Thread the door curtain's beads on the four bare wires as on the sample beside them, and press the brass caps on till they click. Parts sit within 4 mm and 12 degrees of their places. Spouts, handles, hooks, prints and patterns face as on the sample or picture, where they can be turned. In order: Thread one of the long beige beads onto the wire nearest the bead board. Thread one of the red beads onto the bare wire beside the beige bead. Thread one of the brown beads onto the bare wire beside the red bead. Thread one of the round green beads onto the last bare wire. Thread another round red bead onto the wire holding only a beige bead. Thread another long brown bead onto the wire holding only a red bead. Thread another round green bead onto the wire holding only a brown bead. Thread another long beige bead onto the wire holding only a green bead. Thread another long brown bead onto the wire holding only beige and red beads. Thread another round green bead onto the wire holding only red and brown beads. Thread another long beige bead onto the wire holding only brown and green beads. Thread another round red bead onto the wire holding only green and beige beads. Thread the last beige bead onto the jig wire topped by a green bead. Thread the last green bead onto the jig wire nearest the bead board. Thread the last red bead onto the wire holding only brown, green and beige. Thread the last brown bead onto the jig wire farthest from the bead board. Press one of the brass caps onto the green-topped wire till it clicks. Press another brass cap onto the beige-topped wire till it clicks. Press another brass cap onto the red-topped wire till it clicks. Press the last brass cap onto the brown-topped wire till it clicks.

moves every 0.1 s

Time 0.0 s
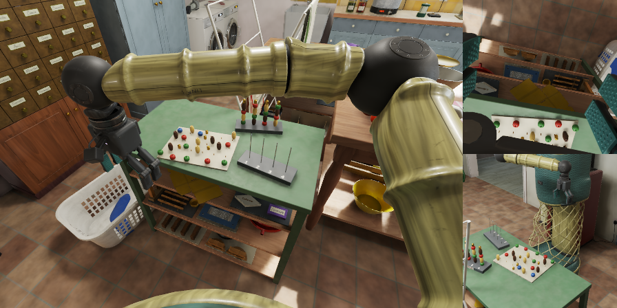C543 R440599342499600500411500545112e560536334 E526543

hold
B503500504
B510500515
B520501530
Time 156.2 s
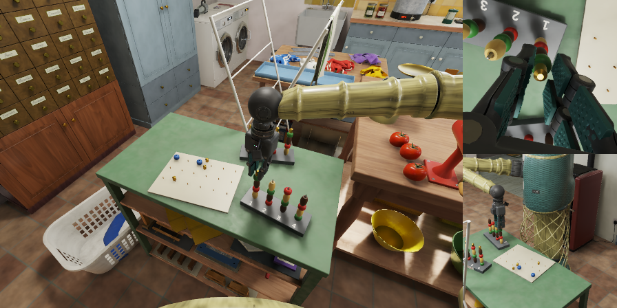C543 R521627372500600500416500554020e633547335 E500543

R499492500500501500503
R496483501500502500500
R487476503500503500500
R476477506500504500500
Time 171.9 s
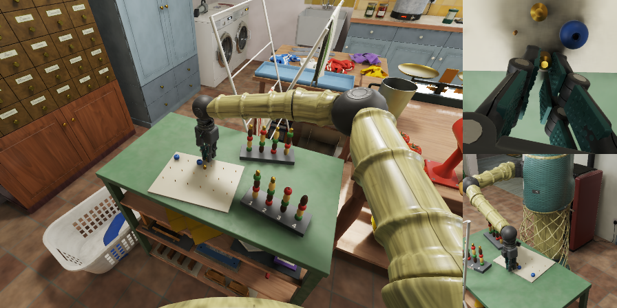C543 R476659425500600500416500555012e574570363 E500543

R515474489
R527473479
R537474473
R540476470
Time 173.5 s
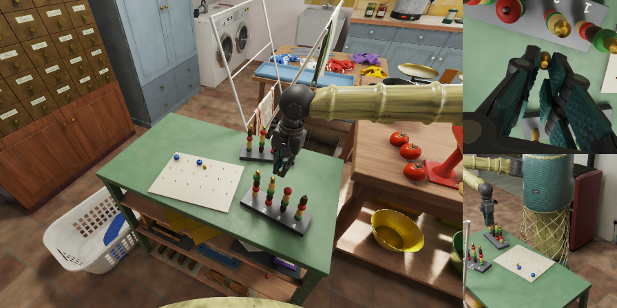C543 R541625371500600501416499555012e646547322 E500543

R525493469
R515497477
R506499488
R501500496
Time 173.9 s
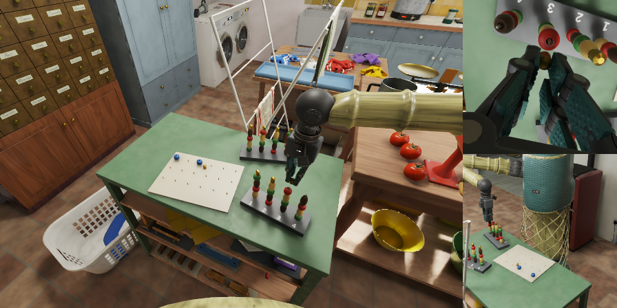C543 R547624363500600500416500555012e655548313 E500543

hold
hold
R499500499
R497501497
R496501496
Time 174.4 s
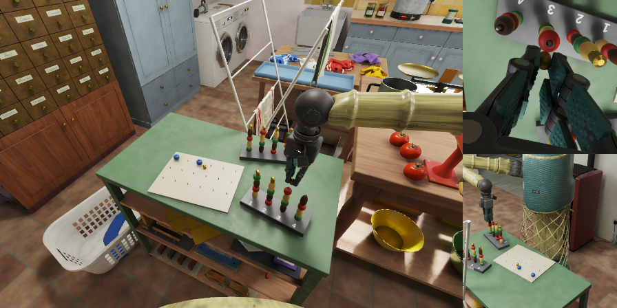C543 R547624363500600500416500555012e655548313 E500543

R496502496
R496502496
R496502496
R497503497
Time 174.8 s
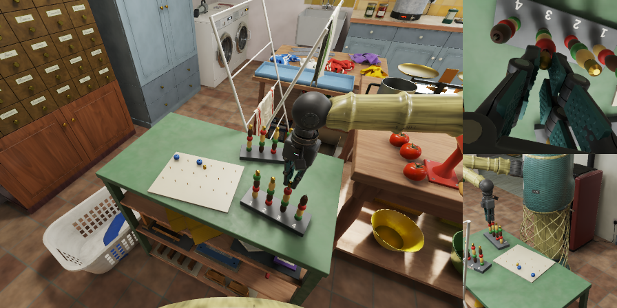C543 R545625361500600500416500555012e654548314 E500543

R498504499
R499504500
R500505500
R500505500
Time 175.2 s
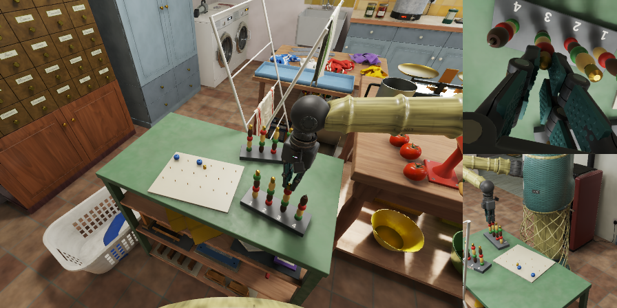C543 R545627361500600500416500555012e654549315 E500543

R500505500
R500500500
hold
hold
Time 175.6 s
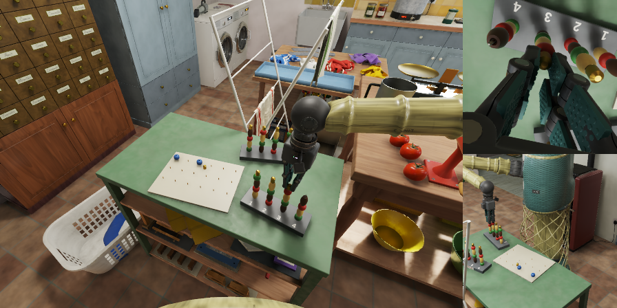C543 R545627361500600500416500555012e654549314 E500543

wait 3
R499499500
hold
R500498500
R500499500
hold
hold
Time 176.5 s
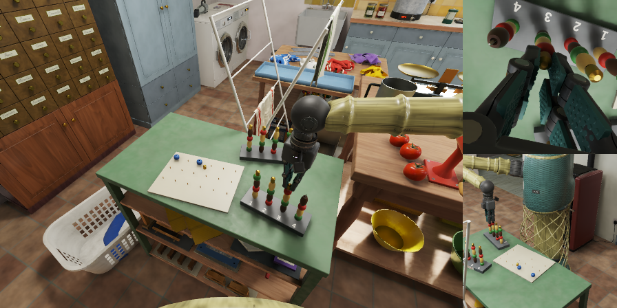C543 R545627361500600500416500555012e654549314 E500543

R500500500500499500511
hold
hold
R499499500
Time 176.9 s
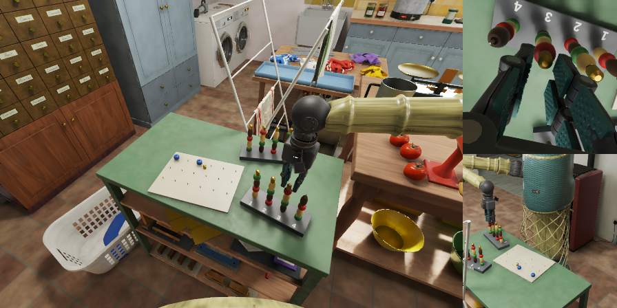C543 R545627361500600500416500554023e654549314 E500543

R499497500
R499494500
R500492500
R500491499
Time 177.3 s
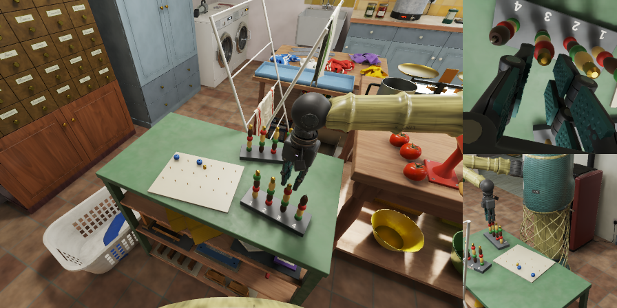C543 R545625361500600500416500554023e654548314 E500543

R500493499
hold
hold
R499500500500500500477
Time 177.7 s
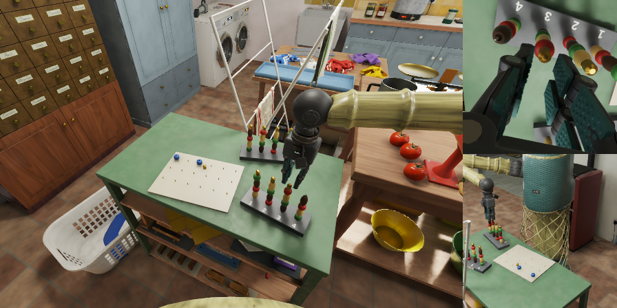C543 R545623361500600500416500554023e654547314 E500543

hold
hold
hold
hold
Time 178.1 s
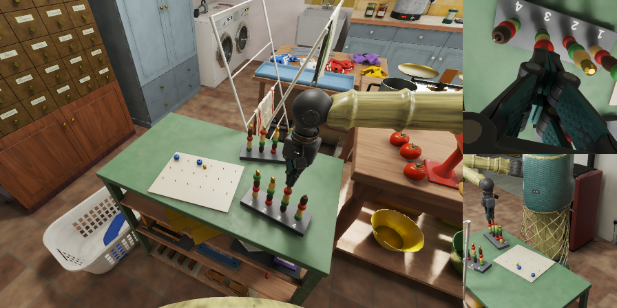C543 R545623361500600500416500554000e654547314 E500543

hold
R500501500
R500503500
R499504500
R499505500
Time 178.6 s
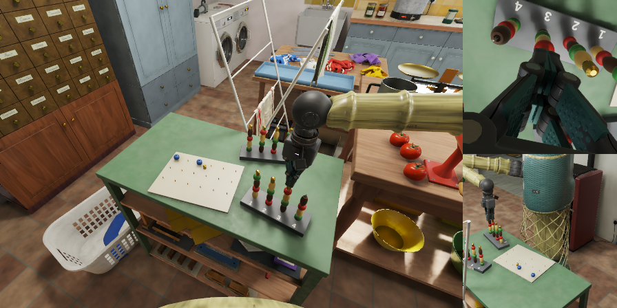C543 R545624361500600500416500554000e654547314 E500543

R500505500
R500507500
R500509500
R500511500
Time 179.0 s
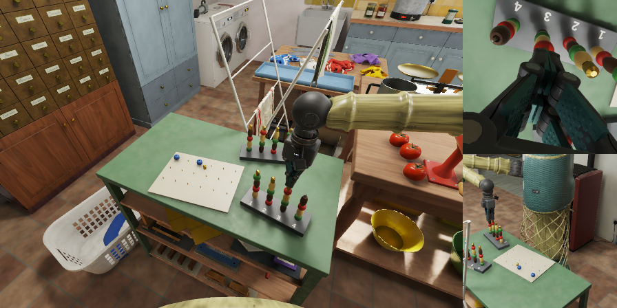C542 R545625361500600500416500554000e654548314 E500543

R500512500
R500514500
R500516500
R500518500
R500501501500500500500
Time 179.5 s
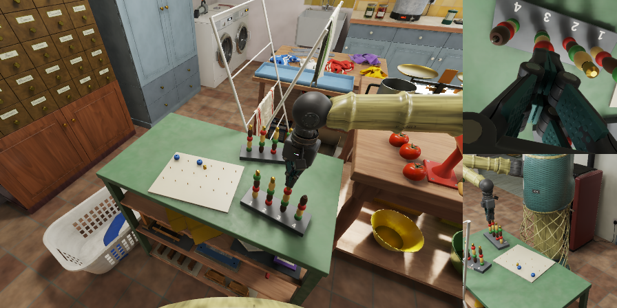C542 R545625361499600499416500554000e654548315 E500543

hold
R499501500501500499500
hold
hold
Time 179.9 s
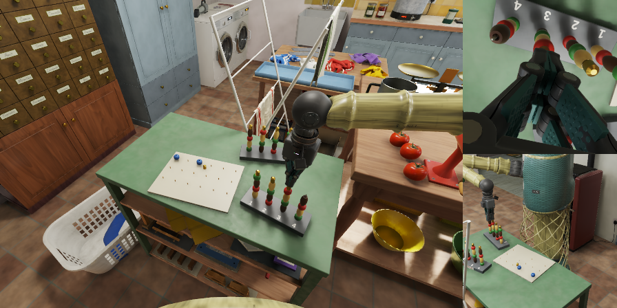C542 R545624361500600500416500554000e654547314 E500543

hold
R500498498
R500494498
hold
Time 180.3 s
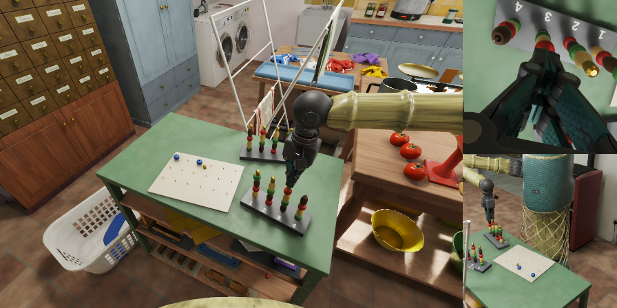C543 R545624360500600500416500554000e654547313 E500543

R499497500
hold
hold
R501500509500501500518
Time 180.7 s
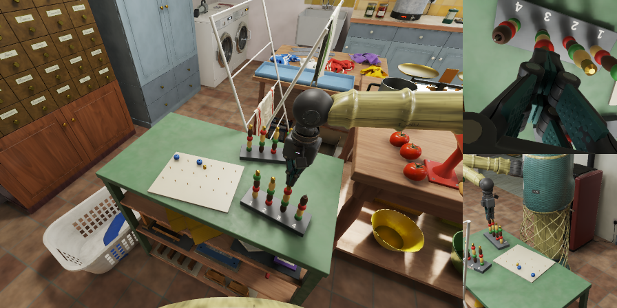C543 R545623361500600500416500554000e654546313 E500543

R501500518500502500500
R491503528500503500500
R479507535500504500500
R468510536500505499500e467500536
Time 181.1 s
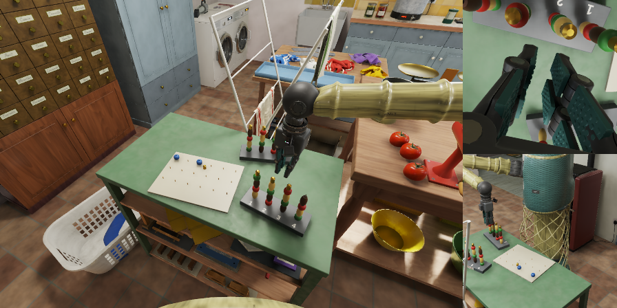C543 R540625374500600499419500559018e648546320 E500543

R462511533501506499500e463502537
R459512529501507500500
R458513527501507500500
R457514526501507500500
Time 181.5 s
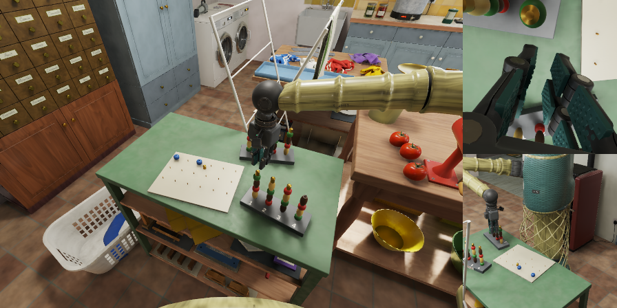C543 R522630387500600499425501567018e631546336 E500543

R456515525501508500500
R455514523501508501500
R455514522501508501500e458511526
R455515521501508500500
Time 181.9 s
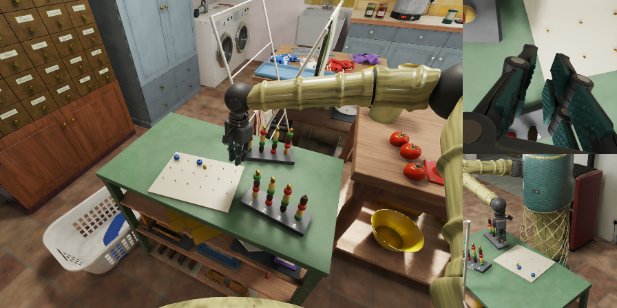C543 R503637397500600499434501575018e612549349 E500543

R455516521501507500500
R455516521501507501500
R455517520501507501500
R456518518501506500500
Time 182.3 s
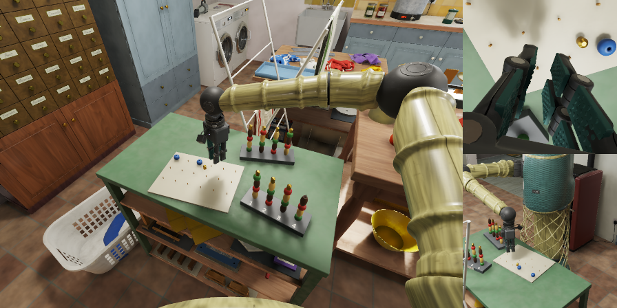C543 R484644406500600499442501582018e592554358 E500543

R459518516501505500500
R470516512
R482513507501502501500
R492507503
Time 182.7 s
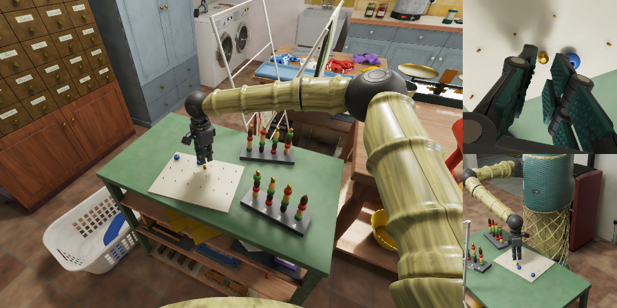C543 R473650411500600500446500584018e578559362 E500543

hold
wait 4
R500500500
hold
hold
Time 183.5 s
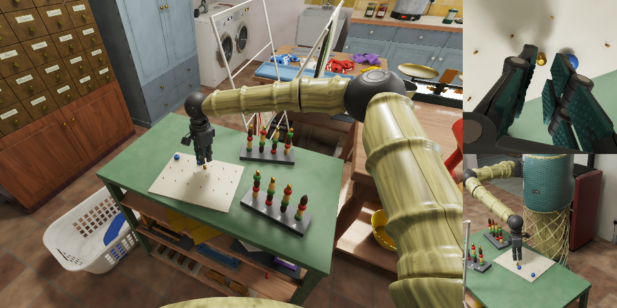C543 R472650411500600500446500584018e577559362 E500543

R500512501500499500500
R499523501
R499526501500499500500
R500520501500499500500
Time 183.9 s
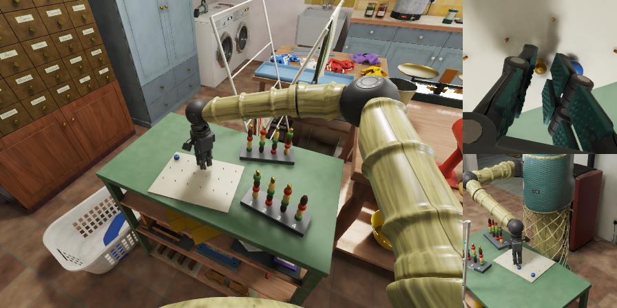C543 R472658411500600500445500583018e576563362 E500543

R500512500500499500500
R500505500
hold
hold
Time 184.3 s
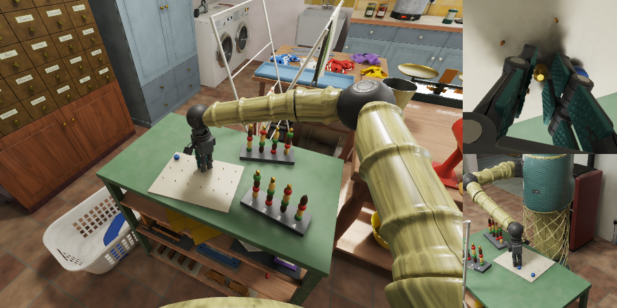C543 R472662411500600500444500583018e576565363 E500543

R499499499500500500482
hold
R500500500
hold
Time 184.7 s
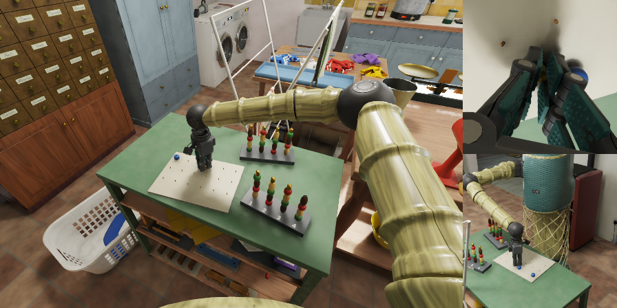C543 R472662411500600500444500583007e575565363 E500543

R500500500
hold
hold
hold
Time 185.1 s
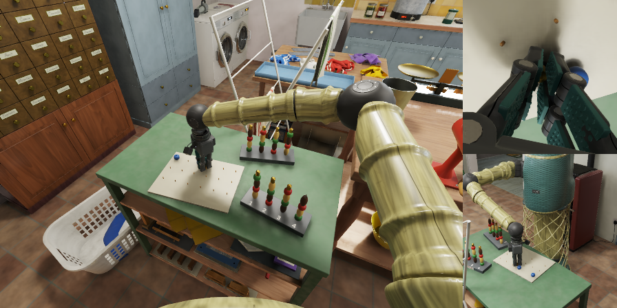C543 R472662411500600500444500583007e575565363 E500543

R501491499
R505482498
R518476492500499500500
R532475486500498500500
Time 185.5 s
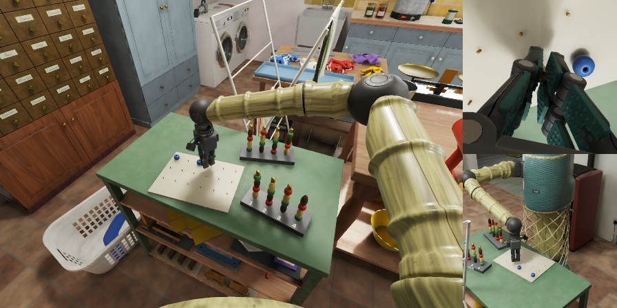C543 R478654409500600501443499582007e580561362 E500543

R542476482500497500500
R546478479499496500500e548487484
R547480478499494499500e550488481
R548482477499494499500e548488479
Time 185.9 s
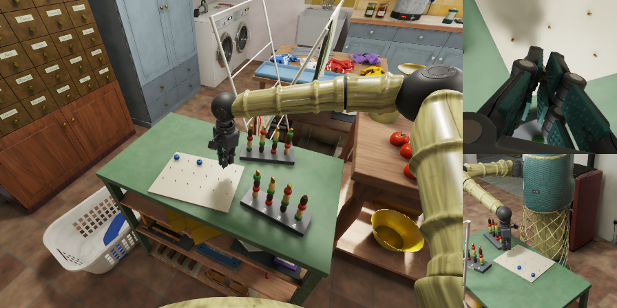C543 R497645400500600501438499578007e601554354 E500543

R548482477499494499500e547489477
R548483476499493500500
R548483475499493500500
R548484474499493499500
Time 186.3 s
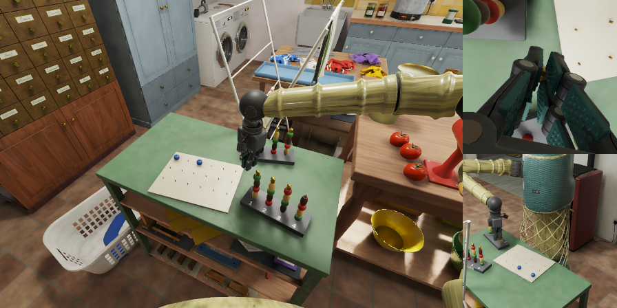C543 R518637389499600501430499572007e622550343 E500543

R547484474499492499500
R546484473499492499500
R546485471499493499500e545500462
R546486470499493499500
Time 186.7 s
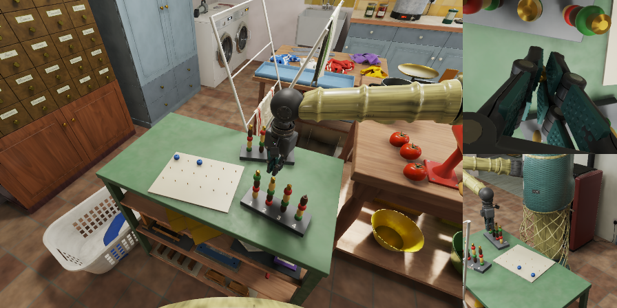C543 R538631377500600501423499563007e641547327 E500543

R544486468499494500500
R541486465499494500500
R536488461499495499500
R528490460499496499500
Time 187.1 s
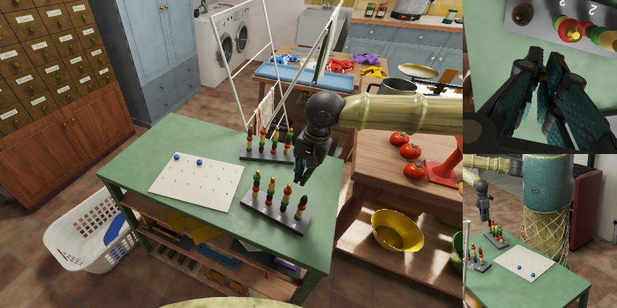C542 R555625362500600501418499557007e658548308 E500543

R514493466499497499500
R502497474499497499500
R497499486
hold
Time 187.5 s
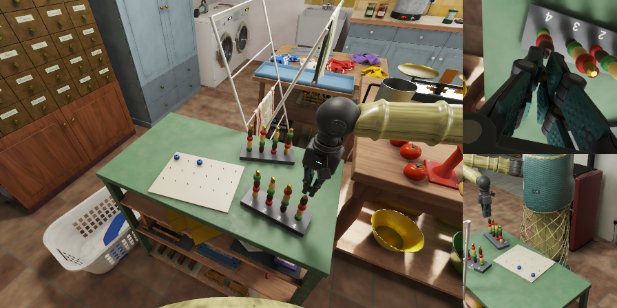C543 R557624353500600500416500554007e664549301 E500543

R500500500
hold
hold
R498501498e500504501
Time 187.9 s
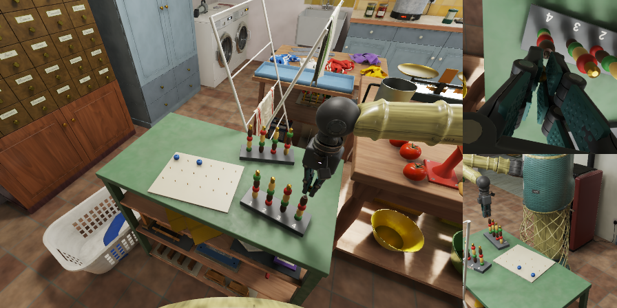C543 R557624353500600500416500554007e663549301 E500543

R496502496
R496502496
R495501497
R495502496
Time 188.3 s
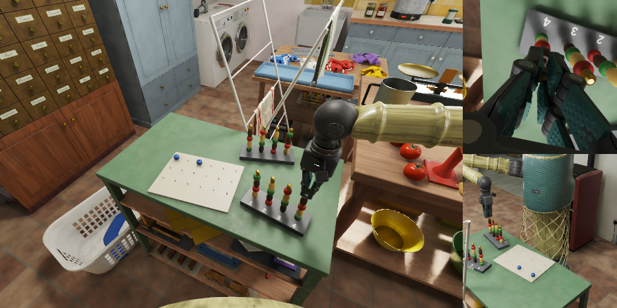C543 R555625351500600500416500554007e663549302 E500543

R497503497
R499503498
R499504499
R499506500
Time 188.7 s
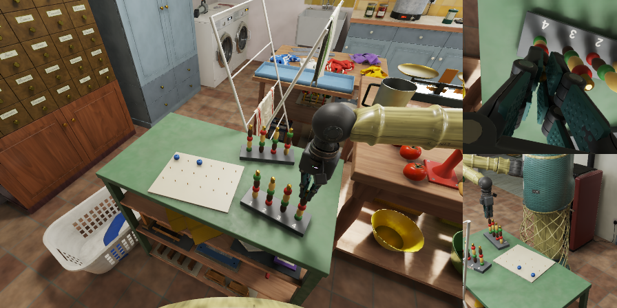C542 R554626350500600500416500554007e663550302 E500543

R500507500
R500506500
R500505500
R500507500
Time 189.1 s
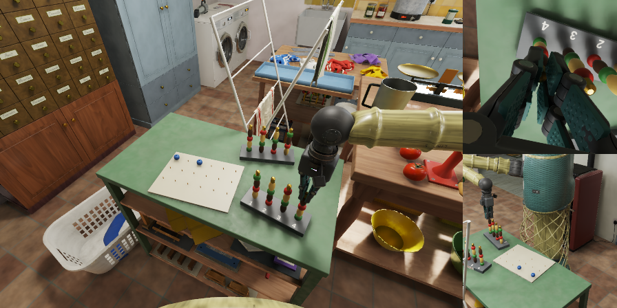C542 R554628350500600500416500554007e663550303 E500543

R501508501
R501511501
R501513501
R501515501
R501517501
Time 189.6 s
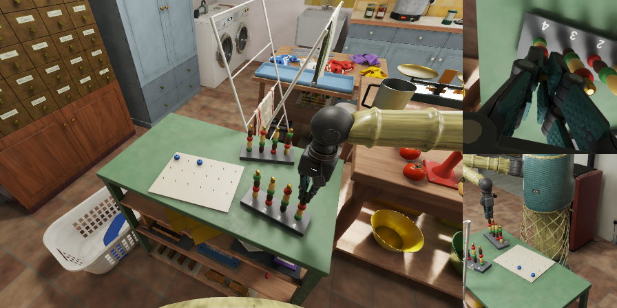C542 R554628351500600500416500554007e663550304 E500543

R500501502
R501501501
hold
hold
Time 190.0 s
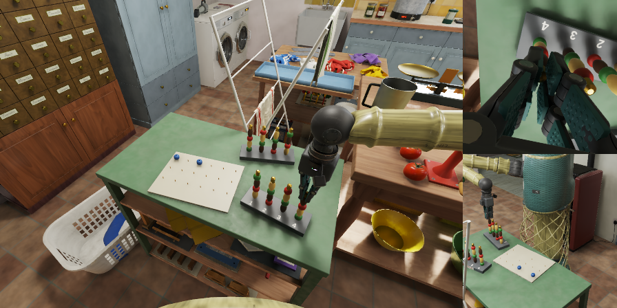C542 R554627351500600500416500554007e663550303 E500543

hold
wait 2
R500499500
R500498500
hold
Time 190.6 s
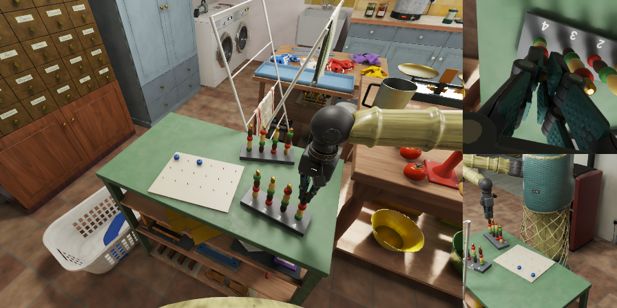C543 R554627350500600500416500554007e663550303 E500543

hold
R500500500
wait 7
R500500500500500500521
R500499500
hold
R501499500500500501500
hold
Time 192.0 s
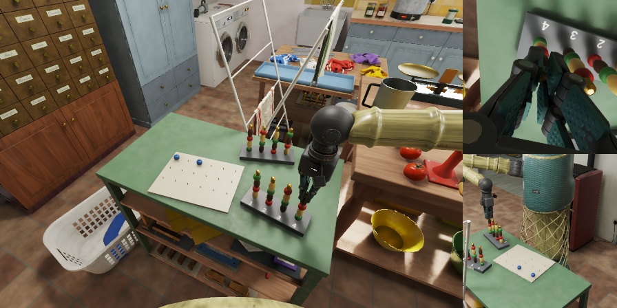C543 R554627350500600500416500554007e663550302 E500543

hold
hold
R499499500
hold
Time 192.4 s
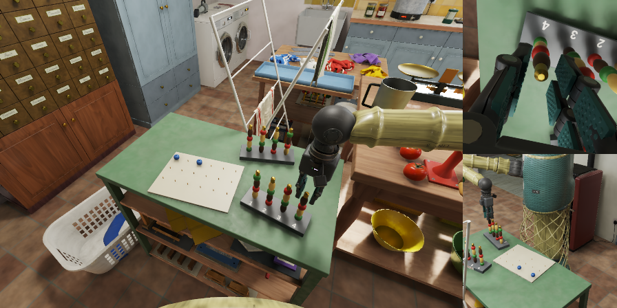C543 R555627350500600500416500554028e663550302 E500543

hold
R499499500500500500540
R499491500500500500540
R499481499500500500540
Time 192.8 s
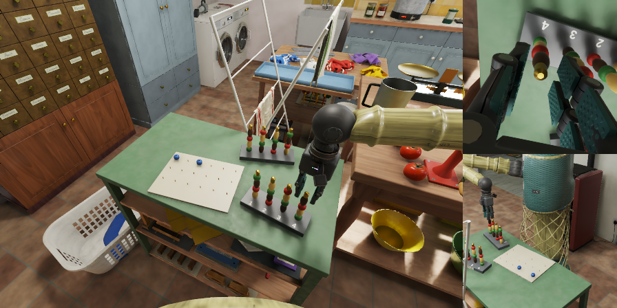C543 R554626350500600500416500554042e663549302 E500543

R497468496500500500528
R495459492
R491456487
R489459484e495483498
